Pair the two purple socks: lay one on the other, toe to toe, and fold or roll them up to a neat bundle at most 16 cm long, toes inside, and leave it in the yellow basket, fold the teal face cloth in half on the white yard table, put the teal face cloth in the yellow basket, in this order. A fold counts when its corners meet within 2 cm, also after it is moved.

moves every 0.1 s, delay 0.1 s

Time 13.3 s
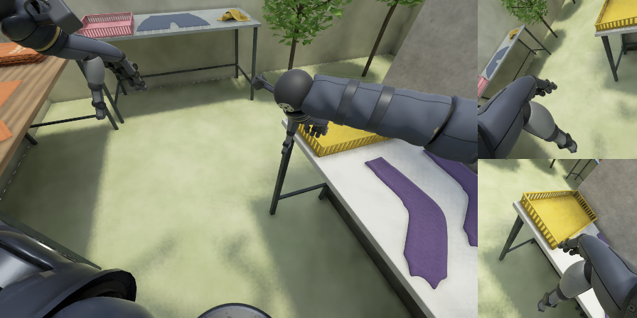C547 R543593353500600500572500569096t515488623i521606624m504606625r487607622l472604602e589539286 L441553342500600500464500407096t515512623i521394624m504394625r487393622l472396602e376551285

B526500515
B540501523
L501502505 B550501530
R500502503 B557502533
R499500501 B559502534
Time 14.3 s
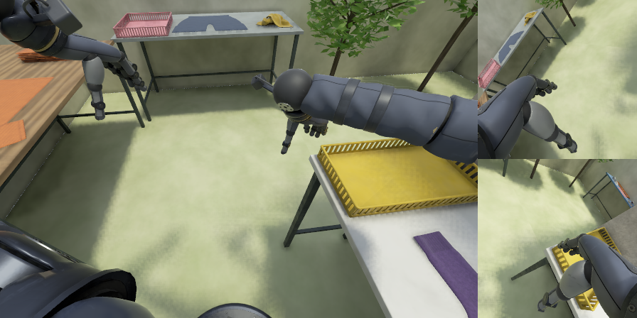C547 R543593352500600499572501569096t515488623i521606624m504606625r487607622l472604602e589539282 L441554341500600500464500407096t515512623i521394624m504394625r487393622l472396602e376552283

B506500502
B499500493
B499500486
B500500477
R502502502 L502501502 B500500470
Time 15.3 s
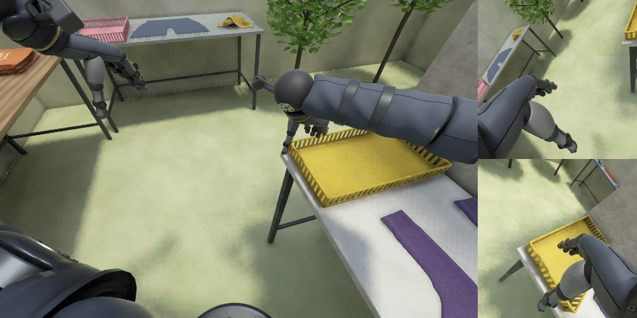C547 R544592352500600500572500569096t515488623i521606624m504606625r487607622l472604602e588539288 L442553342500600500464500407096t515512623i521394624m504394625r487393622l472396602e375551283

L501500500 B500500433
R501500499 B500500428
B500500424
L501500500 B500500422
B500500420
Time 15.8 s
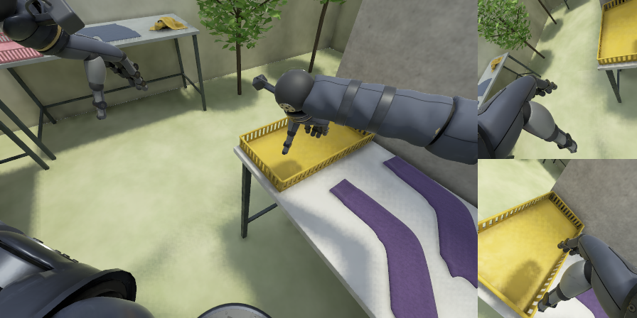C547 R544593352500600500572500569096t515488623i521606624m504606625r487607622l472604602e588539288 L442553342500600500464500407096t515512623i521394624m504394625r487393622l472396602e374551281

B500500418
R501499499 B500500417
L501499499 B500500417
B500500417
B500500419
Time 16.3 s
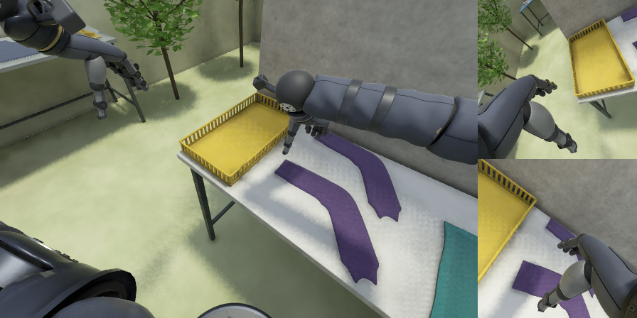C547 R544593352500600500572500569096t515488623i521606624m504606625r487607622l472604602e588539288 L442553342500600500464500407096t515512623i521394624m504394625r487393622l472396602e374550281

B500500422
B500500425
B500500428
R499500500 B500500433
B500500438
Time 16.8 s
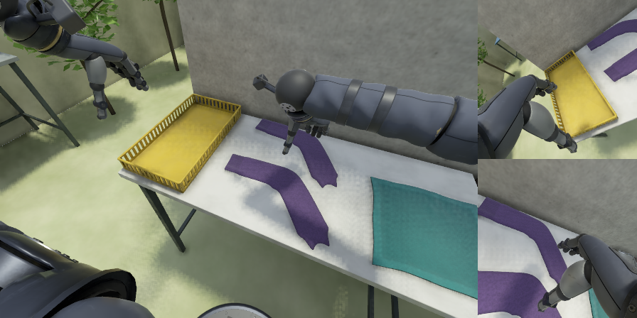C547 R544593352500600500572500569096t515488623i521606624m504606625r487607622l472604602e588539288 L442553342500600500464500407096t515512623i521394624m504394625r487393622l472396602e374550282

L499500499 B500500444
B500500450
B500500457
L499500500 B500500464
R499500500 B500500471
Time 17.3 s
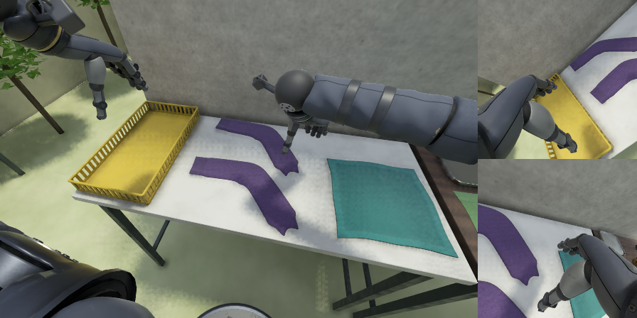C547 R544593352500600500572500569096t515488623i521606624m504606625r487607622l472604602e589539287 L442553342500600500464500407096t515512623i521394624m504394625r487393622l472396602e375551283

B500500479
L499499499 B500500487
R499499500 B500500494
L499500499
hold
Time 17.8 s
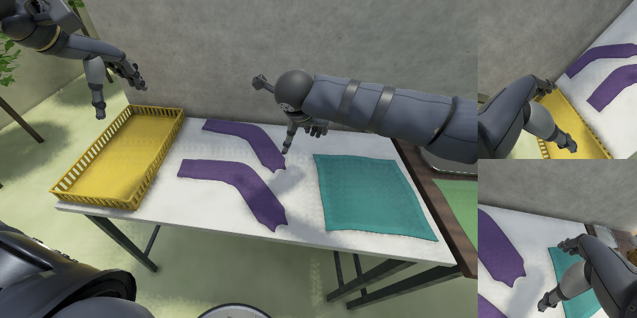C547 R544593353500600500572500569096t515488623i521606624m504606625r487607622l472604602e589539286 L441553342500600500464500407096t515512623i521394624m504394625r487393622l472396602e376551285

hold
R500500500
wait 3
L500501501
L500502502500499499500
L500503504499498498500
L499505507499498498500
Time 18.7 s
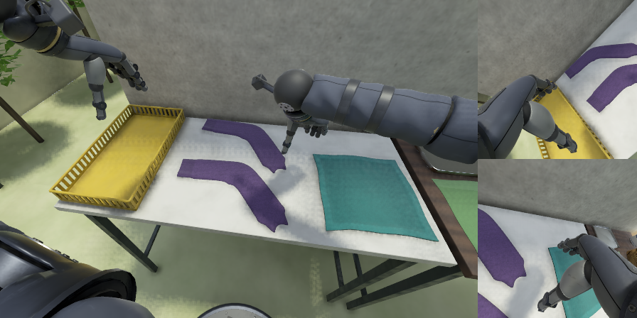C547 R543593353500600500572500569096t515488623i521606624m504606625r487607622l472604602e589539286 L441554342501600500464500407096t515512623i521394624m504394625r487393622l472396602e376552285

L499507509499497497500e502507503
L500509511498496497500e502508504
L500510513498496496500e502507503
L501512514498496496500e503511505
L502514515498496496500e503511505
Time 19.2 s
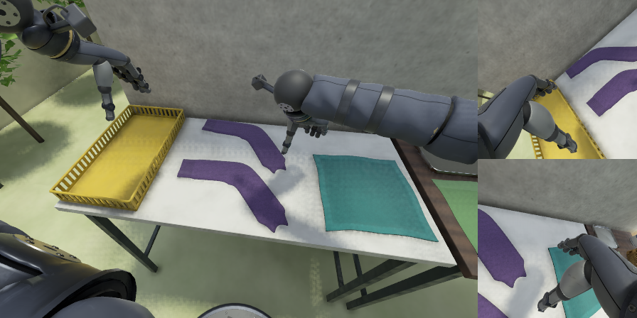C547 R543593353500600500572500569096t515488623i521606624m504606625r487607622l472604602e589539286 L441558347507600497470499405096t515512623i521394624m504394625r487393622l472396602e377555286

L504514517498496496500e504511507
L505517518498496496500e506511509
L507518519498496496500e506511509
L509519520498496496500e507510510
L511520520498496497500e508508512
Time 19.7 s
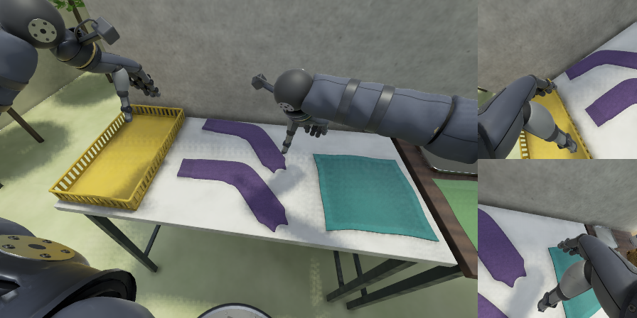C547 R543592353500600500572500569096t515488623i521606624m504606625r487607622l472604602e589539286 L444567357515599493477497403096t515512623i521394624m504394625r487393622l472396602e379560290

L513520520499497498500e509507513
L515520520499497499500e510506514
L517521519499497499500e511506514
L518520518499498500500e511502515
L518519518500499501500e511500515
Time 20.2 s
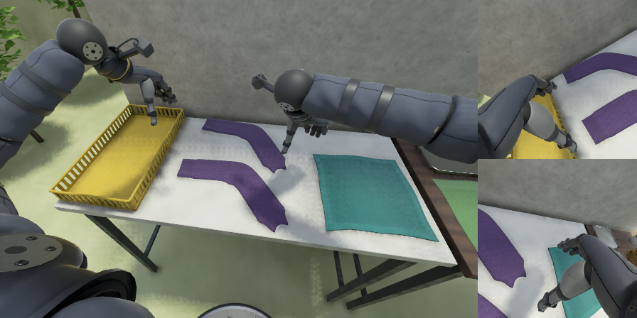C547 R544593353500600500572500569096t515488623i521606624m504606625r487607622l472604602e589539286 L451578368519598491483494402096t515512623i521394624m504394625r487393622l472396602e385564298

L517517518501499502500e512500515
L517516516501499503500e512497515
L516515515501499504500e511493515
L515513514502499504500e511493514
L513511514503500504500e510493512
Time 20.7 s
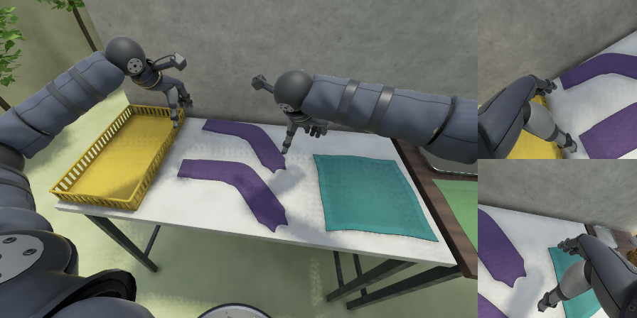C547 R543593353500600500572500569096t515488623i521606624m504606625r487607622l472604602e589539286 L461587377514599491484494401096t515512623i521394624m504394625r487393622l472396602e392563307

L512510513503500505500e510494511
L509508512503500505500e510492511
L508507510502500504500e508492509
L506505509503500504500e506492507
L505504508503500504500e507493507
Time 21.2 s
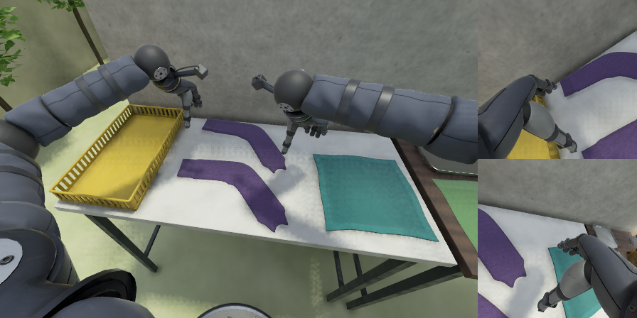C547 R543593353500600500572500569096t515488623i521606624m504606625r487607622l472604602e589539286 L466592384506600496485497401096t515512623i521394624m504394625r487393622l472396602e397559313

L503502507502500503500e505494505
L502502505502500502500e503495503
L501502504e502497502
L501500502501500501500
hold
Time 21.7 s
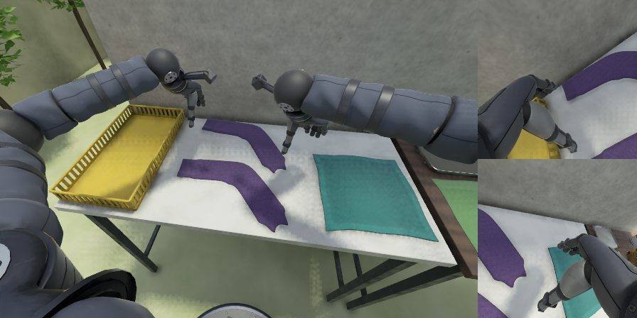C547 R543593353500600500572500569096t515488623i521606624m504606625r487607622l472604602e589539286 L468594388501600500485500401096t515512623i521394624m504394625r487393622l472396602e399556315

hold
R497508503500502500500t500503501i500497501m500497500r500497500l500498501 L501509506t500497501i500503501m500503500r500503500l500502501
R493519507500505500500t500511501i500489501m500488500r500488500l500491504 L502519514t500489501i500511501m500512500r500512500l500509504
R489531511500508500500t500512501i500489501m500488500r500488500 L503529523t500488501i500511501m500512500r500512500
R486538515500511500500t500512500i500488500m500488500r500488500 L504535530t500488500i500512500m500512500r500512500
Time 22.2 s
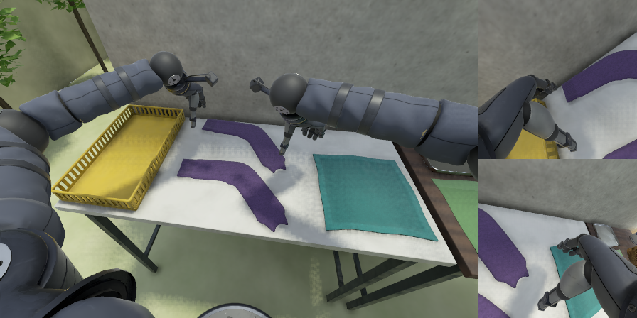C547 R542596354500600500575500566095t515492624i521601625m504602625r488602622l472601604e586542287 L468598391500600500485500401095t515508624i521399626m504398625r488398622l472399604e401558317

R484540517501512500500t500511500i500489500m500488500r500488500l501493503 L505538532t500489500i500511500m500512500r500512500l501507503
R484537516501511500500t500512500i500489500m500488500r500488500l501486503e463538508 L505536531500499500500t500488500i500511500m500512500r500512500l501514503
R487529513501508500500t500512500i500489500m500488500r500489500e469536504 L503528525t500487500i500511500m500512500r500512500l500520503
R491521509500504500500t500509500i500497500m500499500r500496500l500494501 L503519518t500488500i500511500m500512500r500512500l500515501
R496509504t500501500i500498500m500498500r500498500l500497500 L502509509t500490500i500511500m500511500r500511500l500504500
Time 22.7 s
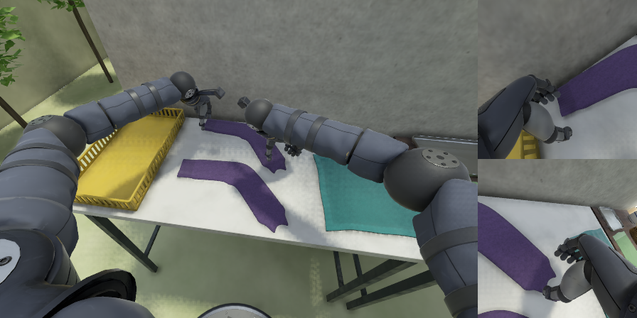C547 R534616362500600500586500551057t515511624i521583626m504582625r488583622l473584609e569559291 L470617406500600499486499401056t515489624i521418626m504418625r488417622l473418609e413565322

R499502500501500500500t500504500i500496500m500497500r500498500 Lt500493500i500505500m500505500r500505500l500503500
Rt501518497i500488499m500492499 Lt500498500i500504500m500503500r500503500
Rt500503500i500498500m500499500 Lt500501500
R500501501t500496500m500501500 L500501501t500494499i500506499m500503499
R500506501m500502500 L501504505t500496499i500503499m500501499
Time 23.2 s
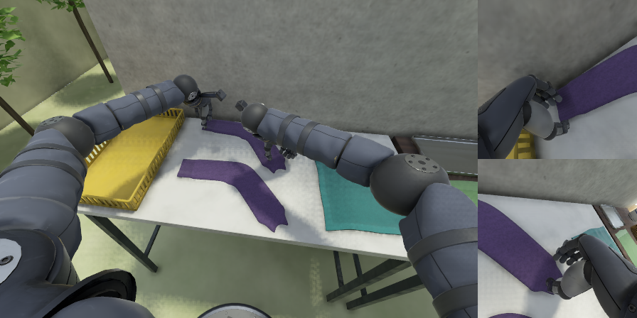C547 R533619363500600500587500550035t516525623i521573625m504577625r488579622l473581609e566561292 L471619409500600500486500401037t515480625i521428626m504428625r488427622l472426610e415566324

R499511500500500499500 L502508509t501489498i500505499m500503499
R499513500 L502512509501501500500t500502501i500497501m500499501
R500513500501500499500 L501513506i500497501m500499501
R500510500e499511498 L500512502
R500507500e499511498 L500508501t500502500
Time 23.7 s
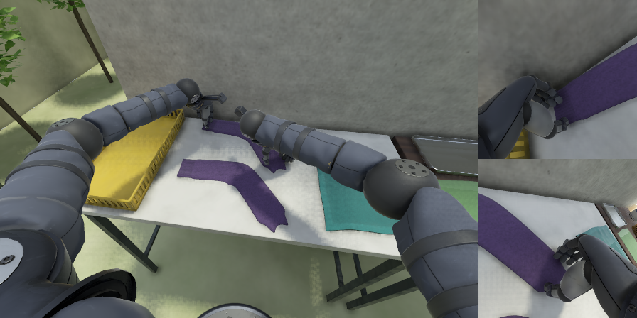C547 R533624363501600501587499550048t515515624i521578626m504579625r488579622l473581609e565564291 L471624412500600500485500401031t515476624i521430626m504429625r488428622l472426610e418568324

R500505500e498508499 L500504500
R500502500
hold
hold
Li500499500
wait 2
Rt500505500i500495499m500496500r500495500l500495500 Lt500495500i500505500m500505500r500505500l500505500
hold
